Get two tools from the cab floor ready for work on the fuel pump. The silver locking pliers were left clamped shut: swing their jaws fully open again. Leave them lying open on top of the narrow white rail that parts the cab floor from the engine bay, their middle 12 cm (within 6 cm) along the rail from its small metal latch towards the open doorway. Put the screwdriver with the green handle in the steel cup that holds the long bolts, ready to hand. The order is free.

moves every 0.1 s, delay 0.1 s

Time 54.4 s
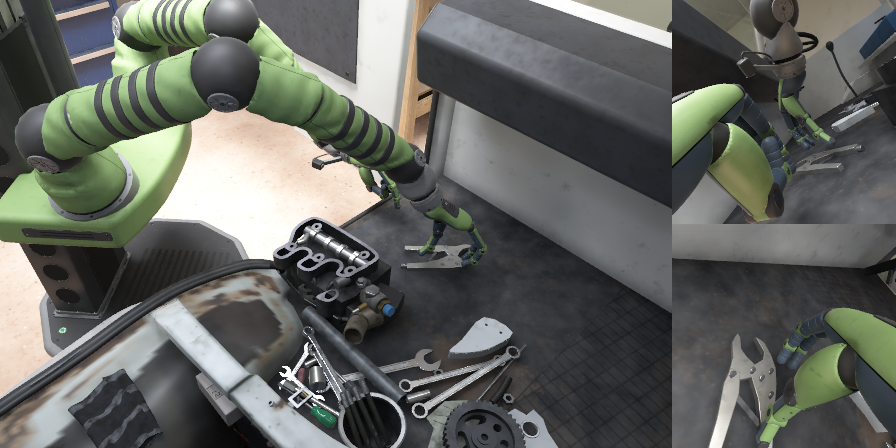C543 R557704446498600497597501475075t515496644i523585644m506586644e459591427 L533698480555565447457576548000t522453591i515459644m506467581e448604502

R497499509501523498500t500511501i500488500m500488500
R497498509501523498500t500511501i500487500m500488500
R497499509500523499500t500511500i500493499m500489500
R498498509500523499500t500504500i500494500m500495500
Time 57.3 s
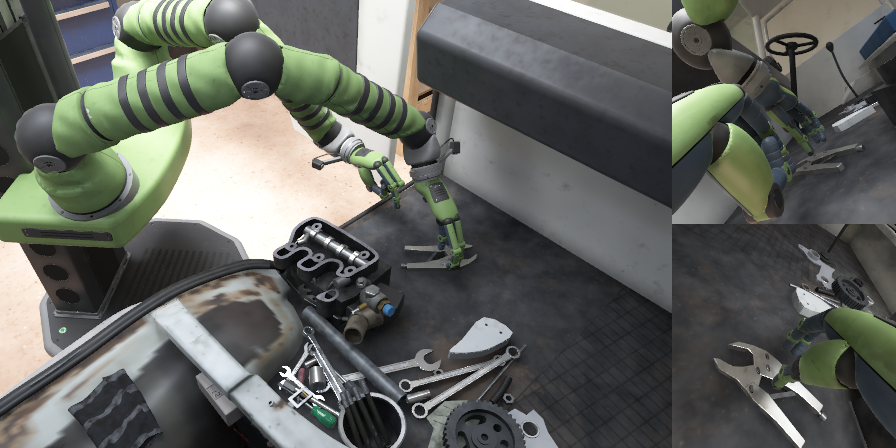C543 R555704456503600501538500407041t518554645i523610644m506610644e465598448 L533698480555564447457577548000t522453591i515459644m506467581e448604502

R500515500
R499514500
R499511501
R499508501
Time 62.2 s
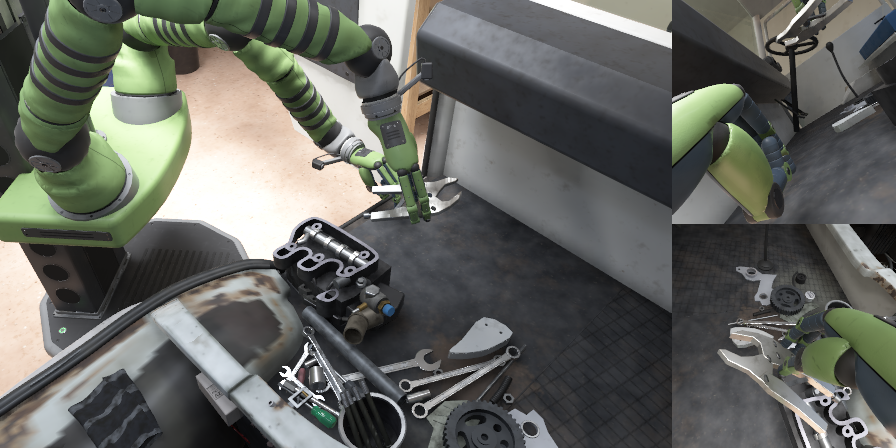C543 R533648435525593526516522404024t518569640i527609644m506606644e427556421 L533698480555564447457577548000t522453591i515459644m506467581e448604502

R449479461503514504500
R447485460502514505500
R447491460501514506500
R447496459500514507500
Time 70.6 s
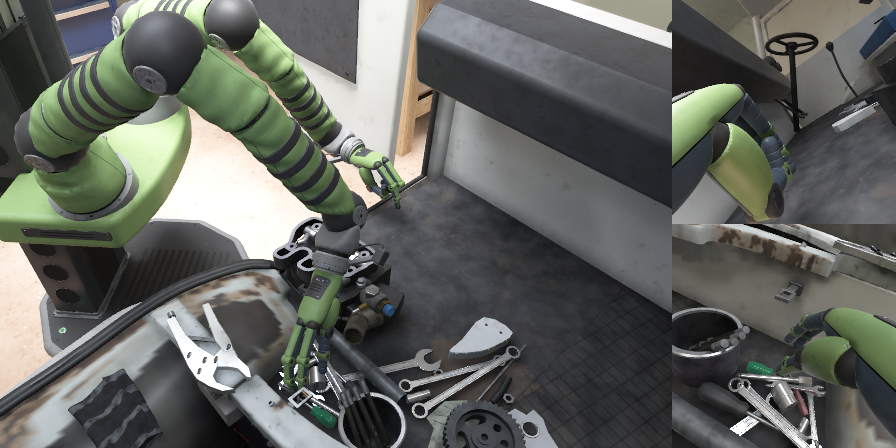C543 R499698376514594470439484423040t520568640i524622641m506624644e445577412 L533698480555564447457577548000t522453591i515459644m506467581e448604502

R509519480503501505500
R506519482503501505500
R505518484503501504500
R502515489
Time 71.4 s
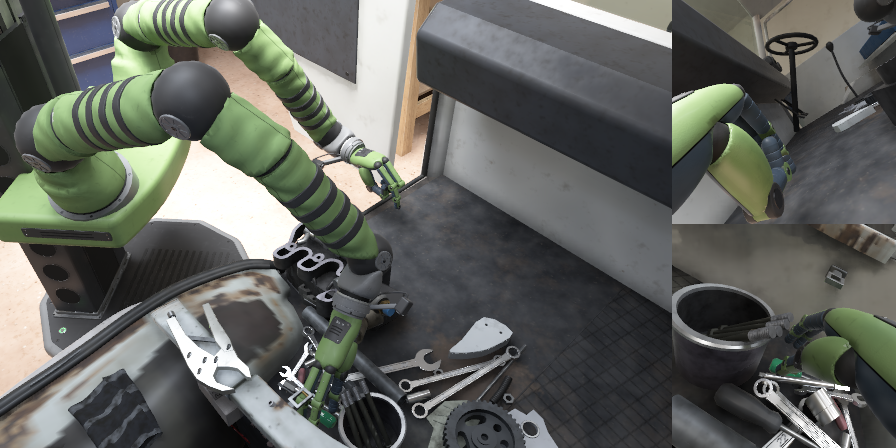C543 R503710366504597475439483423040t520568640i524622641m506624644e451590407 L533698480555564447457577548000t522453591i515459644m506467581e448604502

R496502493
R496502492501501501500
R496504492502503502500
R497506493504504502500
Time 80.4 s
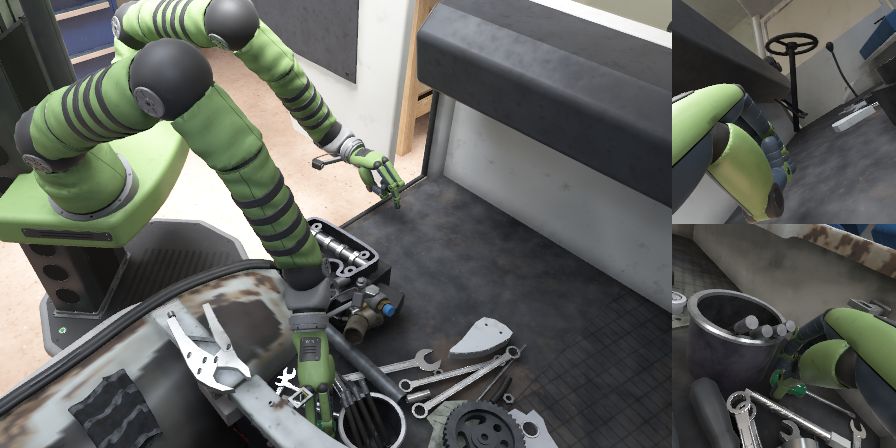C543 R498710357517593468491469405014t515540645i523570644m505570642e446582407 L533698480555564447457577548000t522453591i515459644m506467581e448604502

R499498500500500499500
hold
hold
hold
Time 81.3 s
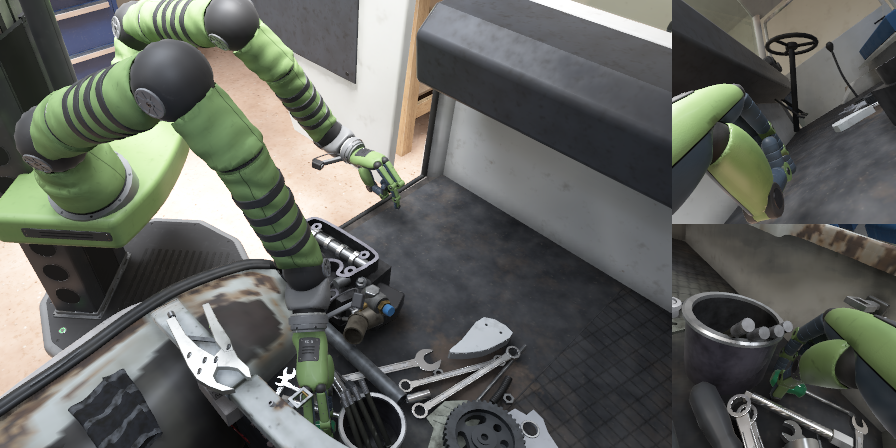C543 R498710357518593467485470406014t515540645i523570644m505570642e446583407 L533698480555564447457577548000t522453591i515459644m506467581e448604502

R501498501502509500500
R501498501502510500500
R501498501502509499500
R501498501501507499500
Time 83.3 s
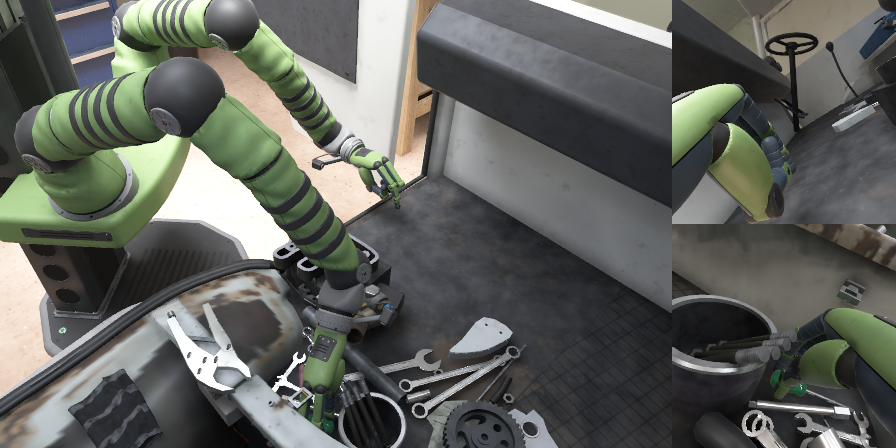C543 R498710357506595469450476417014t514541645i523570644m505570643e449588406 L533698480555564447457577548000t522453591i515459644m506467581e448604502

hold
R499498501500503500500
R499498501500506500500
R500498501500508500500
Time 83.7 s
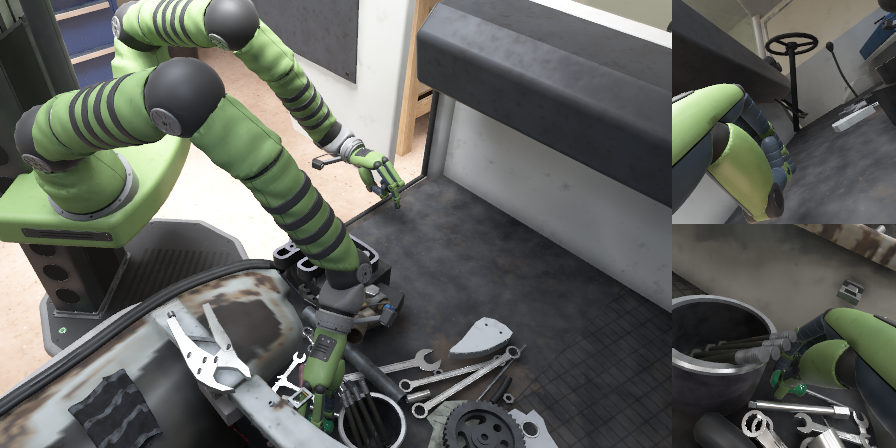C543 R498710357506595469449476417014t514541645i523569644m505570643e450588406 L533698480555564447457577548000t522453591i515459644m506467581e448604502

R500498500501508500500
hold
hold
R499498501500501500500
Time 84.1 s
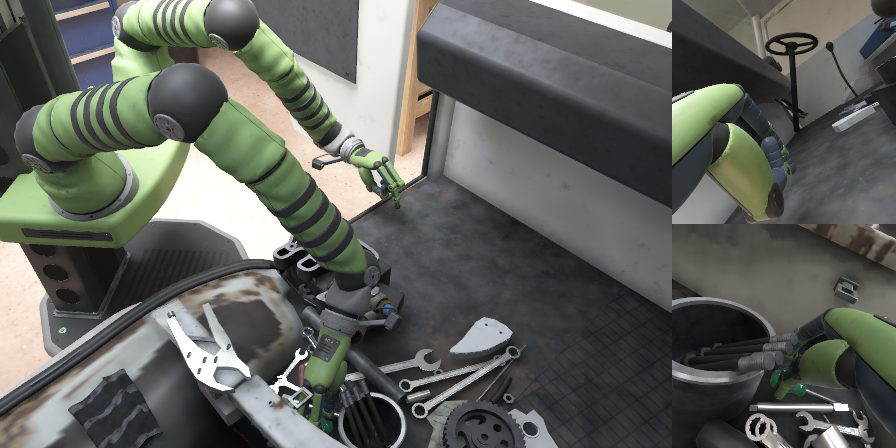C543 R498710357503595470442477422014t514541645i523569644m505571643e450590405 L533698480555564447457577548000t522453591i515459644m506467581e448604502

hold
hold
hold
hold
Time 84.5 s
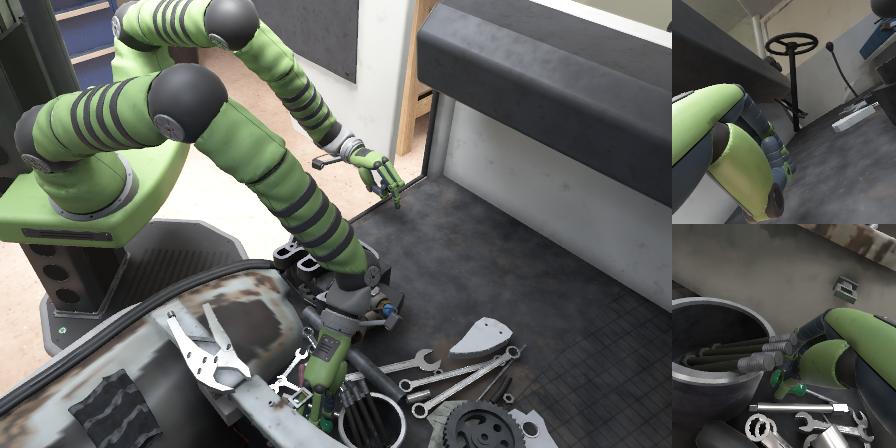C543 R498710357503595470442477422014t514541645i523569644m505571643e450590405 L533698480555564447457577548000t522453591i515459644m506467581e448604502

R499498501499494502500
R499498502498488504500
R500494505499484506500
R501489508501485506500
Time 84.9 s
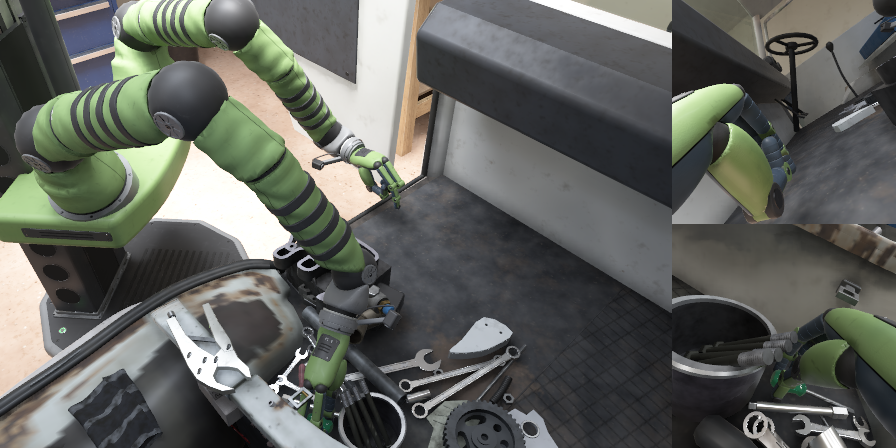C543 R498710357503595469449475418014t514541645i523570644m505570643e450589406 L533698480555564447457577548000t522453591i515459644m506467581e448604502

R502483513503489503500
R503478518504494499500
R502471524504498495500
R502465529503501493500
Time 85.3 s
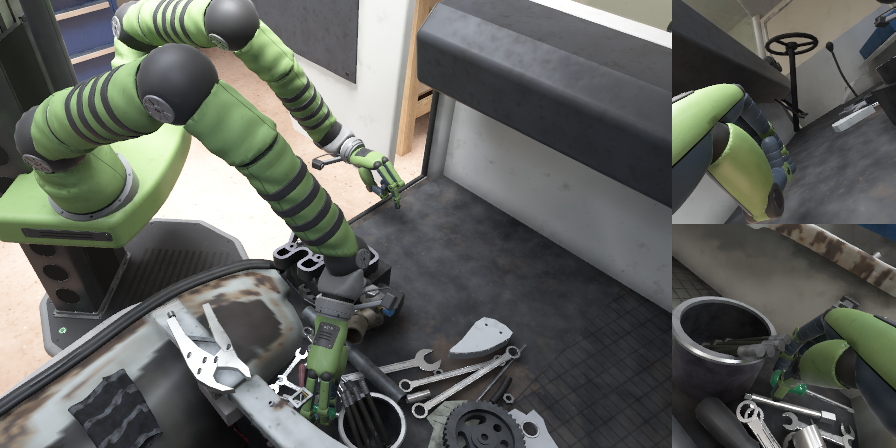C543 R499706361503596472460475412014t514541645i523570644m505570643e448584407 L533698480555564447457577548000t522453591i515459644m506467581e448604502

R502457534503503492500
R502453535503504492500
R501464526
R500479514
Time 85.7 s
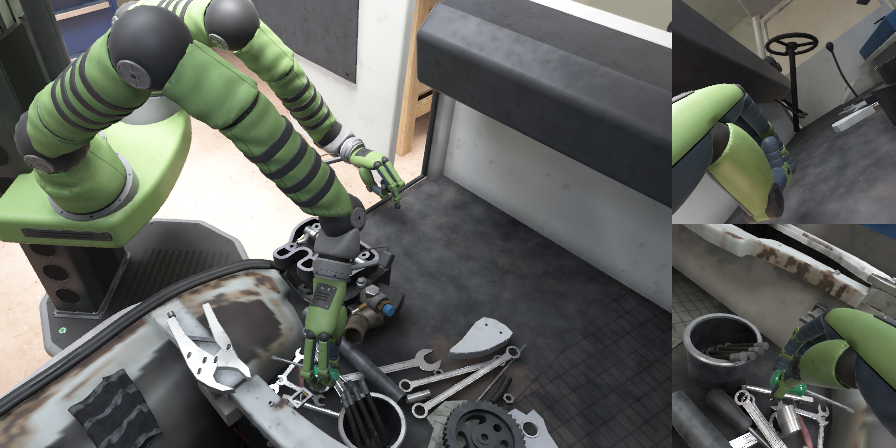C543 R500691372512596476455483412014t514541645i523570644m505570643e441573410 L533698480555564447457577548000t522453591i515459644m506467581e448604502

hold
hold
hold
R497488498495504495500
R494479495490508491500
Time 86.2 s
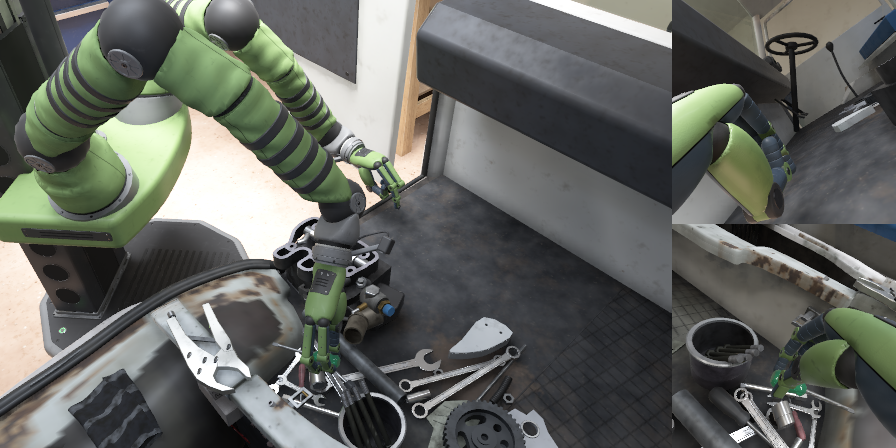C543 R500689374513596476455484412014t514541645i523570644m505570643e438570411 L533698480555564447457577548000t522453591i515459644m506467581e448604502

R491470488486511488500
R491469483485512487500
R495468476485513487500
R501468475485513487500
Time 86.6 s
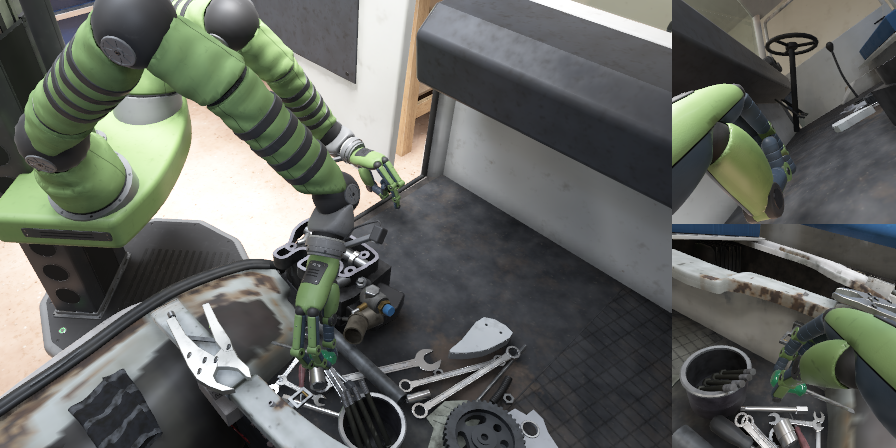C543 R499681370521591463444480420014t514541645i523570644m505570643e436567413 L533698480555564447457577548000t522453591i515459644m506467581e448604502

R509469475485513487500
R517471476485513487500
R524473478485512487500
R528474478485513487500
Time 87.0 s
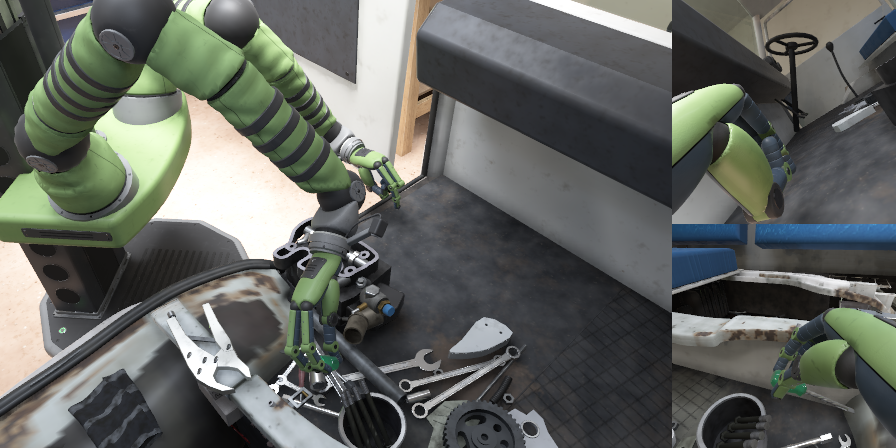C543 R501670361527579445429478433014t514541645i523570644m505570643e437567414 L533698480555564447457577548000t522453591i515459644m506467581e448604502

R531478479486512487500
R531481479486512486500
R531486480485512486500
R530490482485512486500
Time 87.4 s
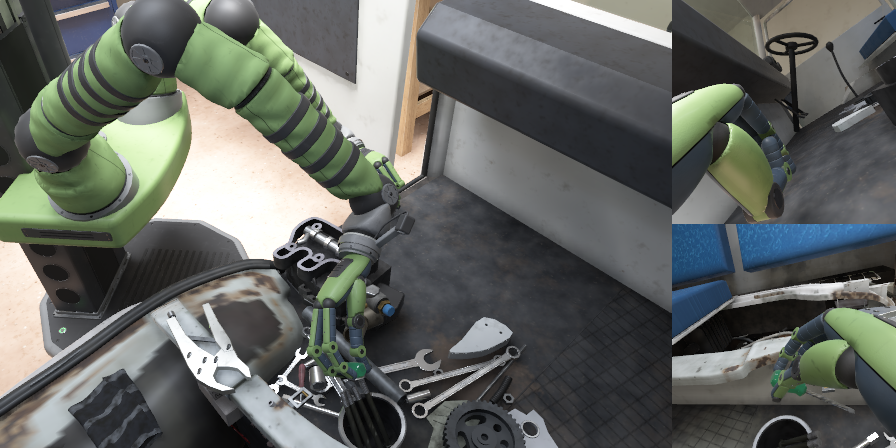C543 R512662352529565430417480448014t514541645i523570644m505570643e444573417 L533698480555564447457577548000t522453591i515459644m506467581e448604502

R529496484485512486500
R526500486485512486500
R522506488485512486500
R518510491485512487500
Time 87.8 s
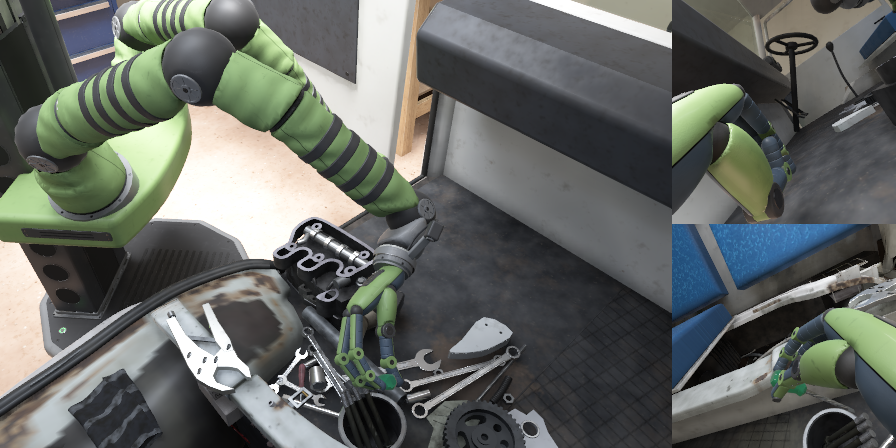C543 R522659346527547416408487463014t514541645i523570644m505570643e454586419 L533698480555564447457577548000t522453591i515459644m506467581e448604502

R513514495485512487500
R509515497486512487500
R505511499490508490500
hold
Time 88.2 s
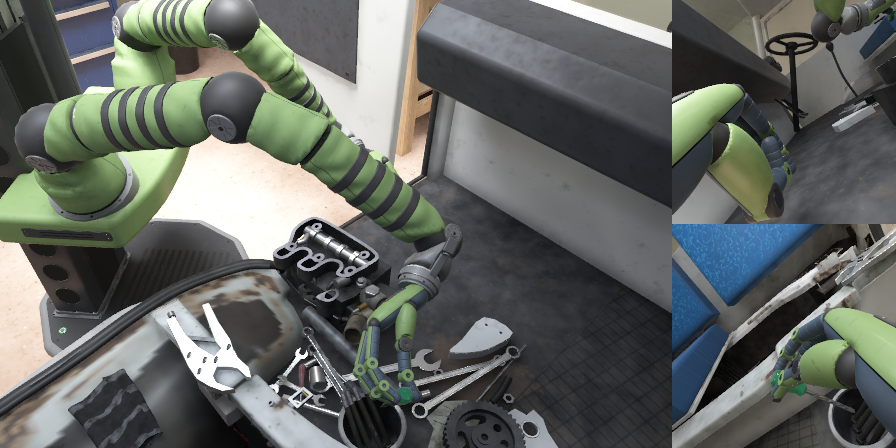C543 R527662343520529406402497478014t514541645i523570644m505570643e463603421 L533698480555564447457577548000t522453591i515459644m506467581e448604502

hold
hold
hold
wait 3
R498498502
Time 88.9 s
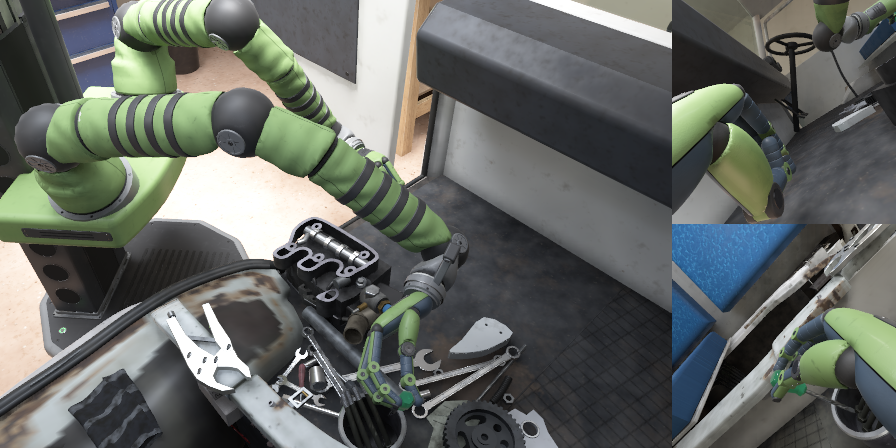C543 R528664342518524405402501482014t514541645i523570644m505570643e464607421 L533698480555564447457577548000t522453591i515459644m506467581e448604502

hold
hold
hold
hold
R501509502
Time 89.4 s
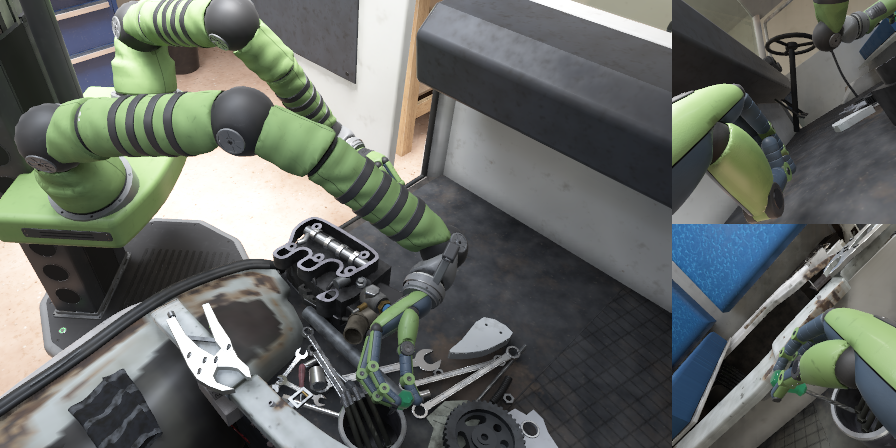C543 R528664342518524405402501482014t514541645i523570644m505570643e464607421 L533698480555564447457577548000t522453591i515459644m506467581e448604502

R504518504501500501500
R505524507502500501500
R505522510502500501500
R502520510503500501500
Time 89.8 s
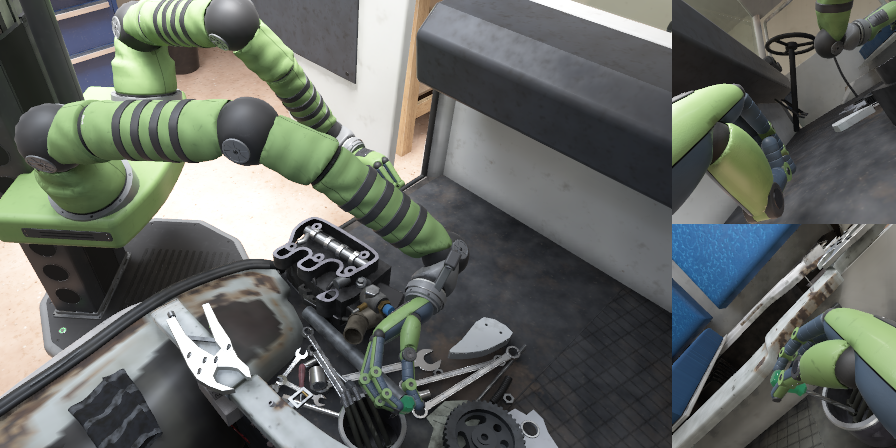C543 R529670344518525405402500482014t514541645i523570644m505570643e465611422 L533698480555564447457577548000t522453591i515459644m506467581e448604502

R500521510503500501500
R498522507504500501500
R497523506504500501500
R496520504504500501500
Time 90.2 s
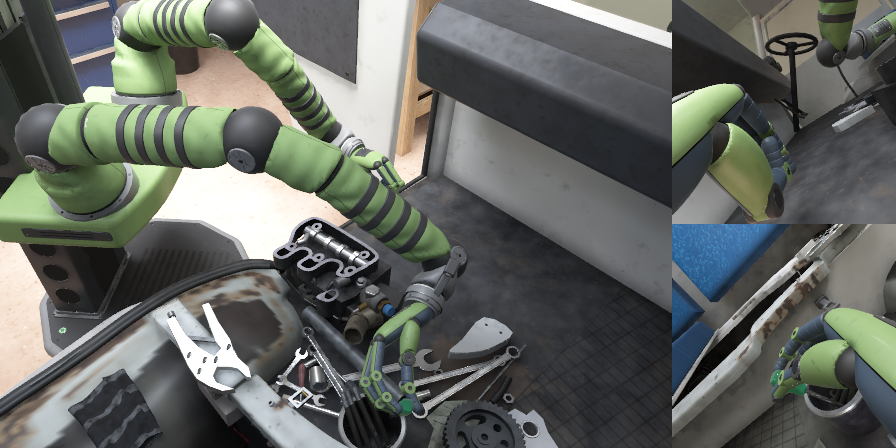C543 R529678347517529406402500482014t514541645i523570644m505570643e467616422 L533698480555564447457577548000t522453591i515459644m506467581e448604502

R495518503504500501500
R495516502504500502500
R495514501
R497509501502500501500
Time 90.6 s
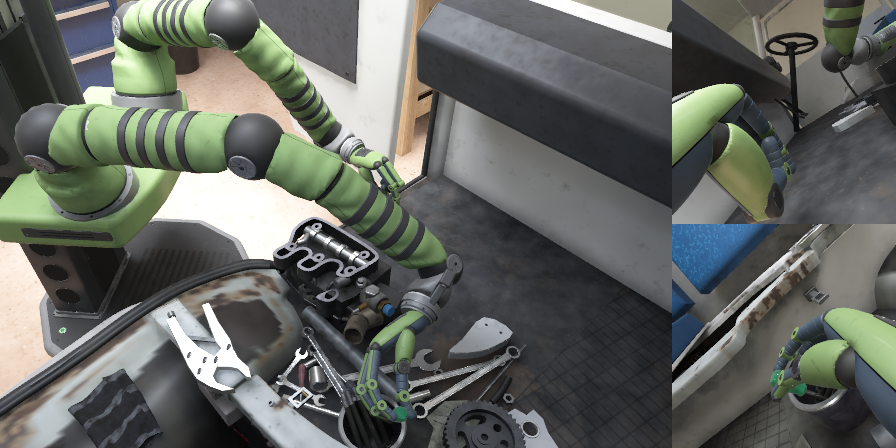C543 R528685347517534407402499482014t514541645i523570644m505570643e467618422 L533698480555564447457577548000t522453591i515459644m506467581e448604502

R498504500
R499500501501500500500
hold
R499498501
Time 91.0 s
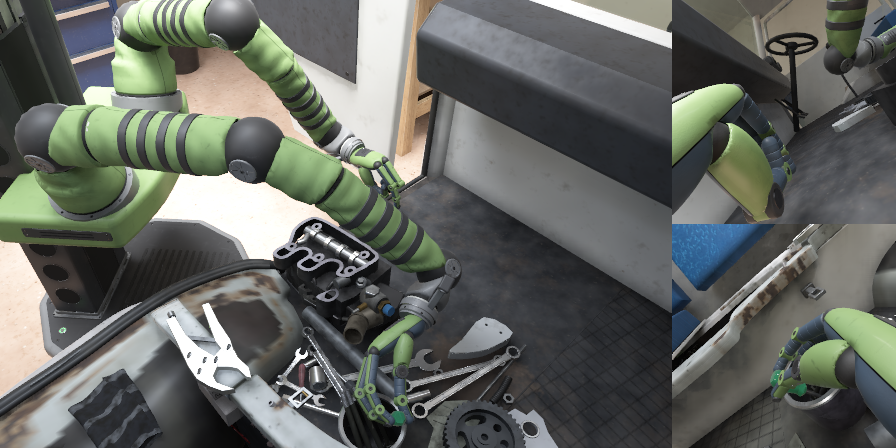C543 R527687347516535408402498482014t514541645i523570644m505570643e467620421 L533698480555564447457577548000t522453591i515459644m506467581e448604502

hold
Rt504489502i500513500m500512500
Rt505483502i498513500m499511500
Rt507479502i497514500m499511499
Rt501490501i499509500m500509500
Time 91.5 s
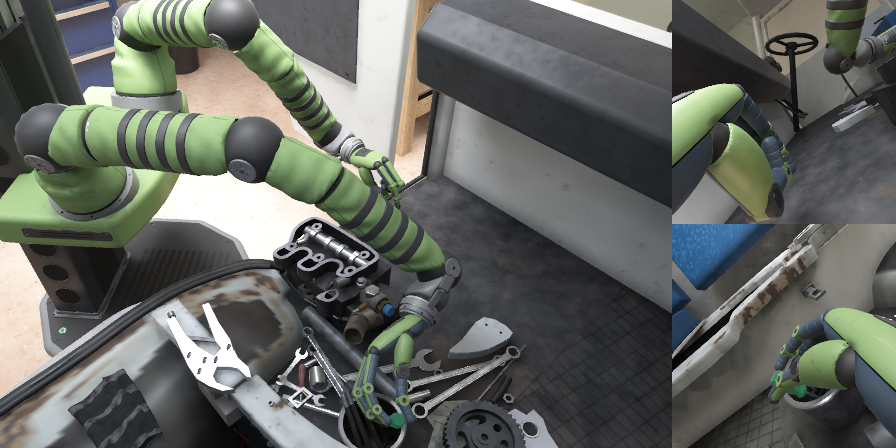C543 R527687347516535408402498482029t517534646i523578644m505578643e467620421 L533698480555564447457577548000t522453591i515459644m506467581e448604502

Rt497501500i501502500m501503501
Rt495506499i502499499m502500501
Ri502497499
Ri501498500
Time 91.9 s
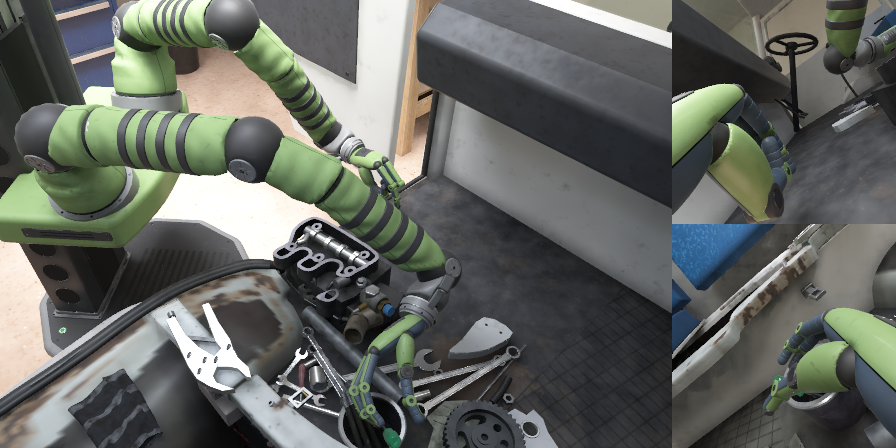C543 R527687347516535408402498482043t517526647i522585644m505584643e467620421 L533698480555564447457577548000t522453591i515459644m506467581e448604502

Rt499500500
hold
Rm500500501
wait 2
R500488502t500480500i500492500m500491500
R502477503t500474499i500497500m500497500
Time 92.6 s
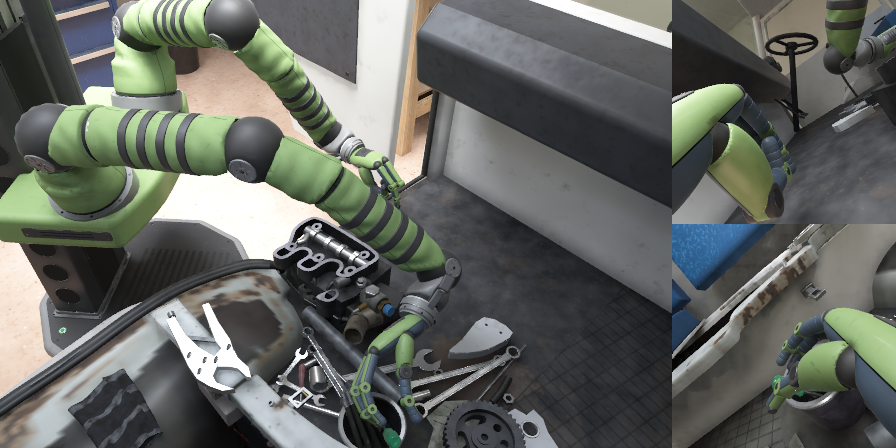C543 R527687347516535408402498482040t515527646i523582644m506583644e467620421 L533698480555564447457577548000t522453591i515459644m506467581e448604502

R503466505t500472498i500504500m500504500
R502462508t500480497i500511500m500511500
R498457513
R495452518
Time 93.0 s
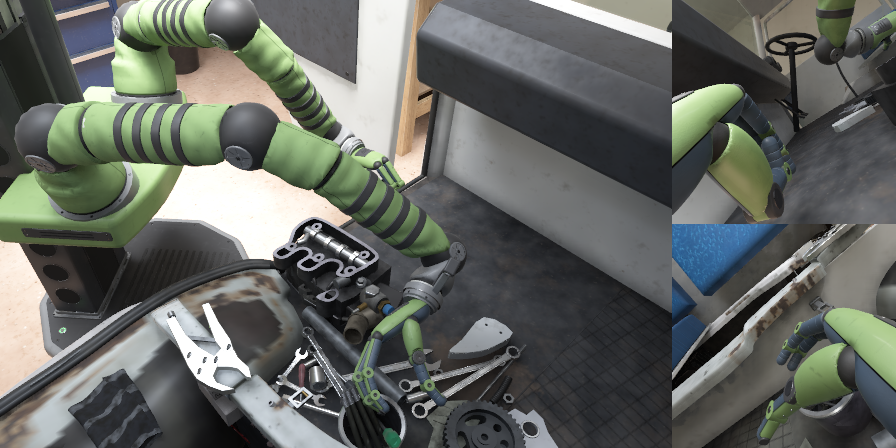C543 R528677349516535408402498482075t515496644i523586644m506586644e466614422 L533698480555564447457577548000t522453591i515459644m506467581e448604502

R491449522
R490448524
R489447525
R490450524
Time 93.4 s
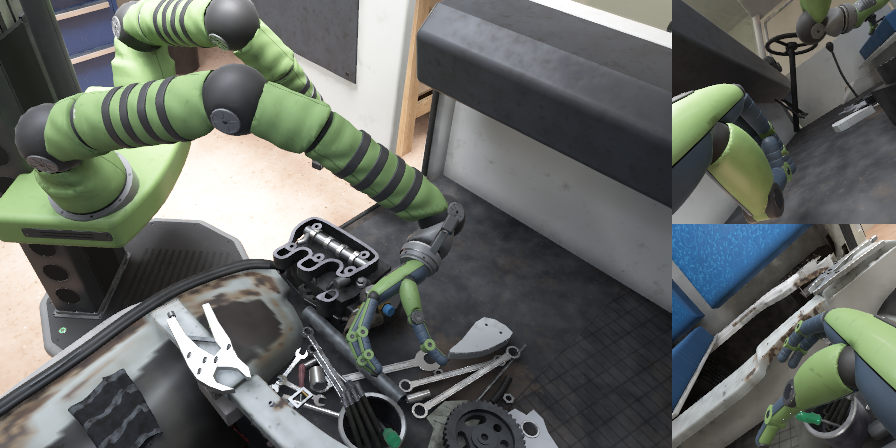C543 R526660356517535408402498482080t515493644i523588644m506588644e462599424 L533698480555564447457577548000t522453591i515459644m506467581e448604502

R493463517
hold
hold
hold
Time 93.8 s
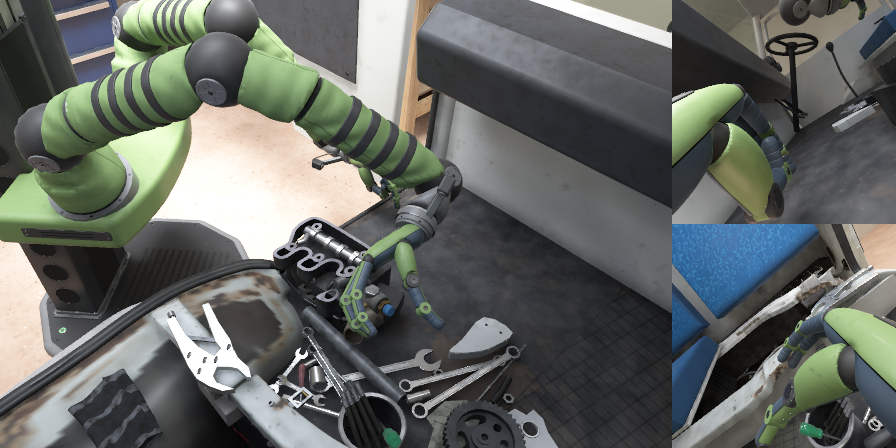C543 R524649361517535408402498482080t515493644i523588644m506588644e458589426 L533698480555564447457577548000t522453591i515459644m506467581e448604502

hold
hold
hold
hold
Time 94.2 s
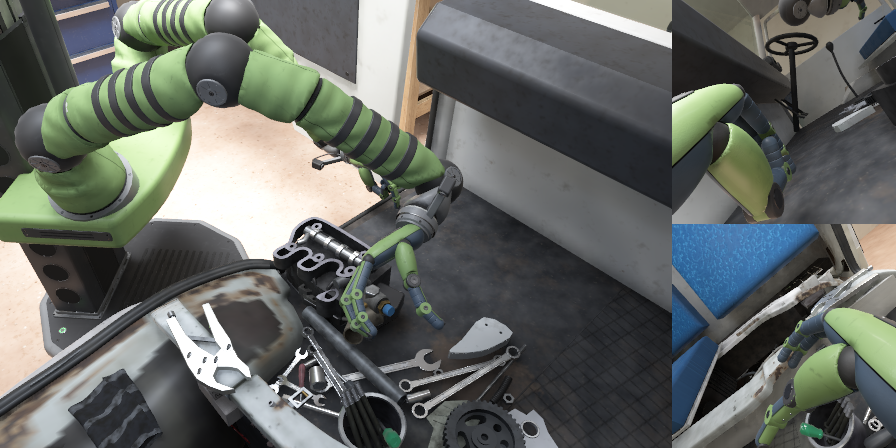C543 R524649361516535408402498482080t515493644i523588644m506588644e458589426 L533698480555564447457577548000t522453591i515459644m506467581e448604502

hold
hold
hold
hold
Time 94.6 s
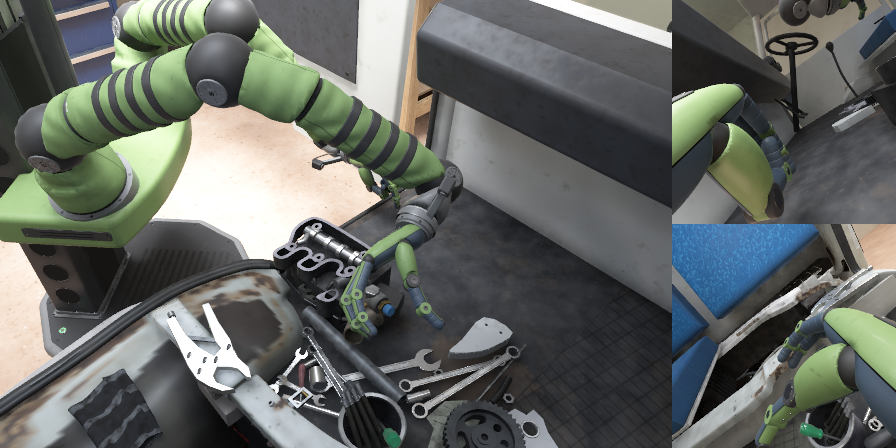C543 R524649361516535408402498482080t515493644i523588644m506588644e458589426 L533698480555564447457577548000t522453591i515459644m506467581e448604502

done
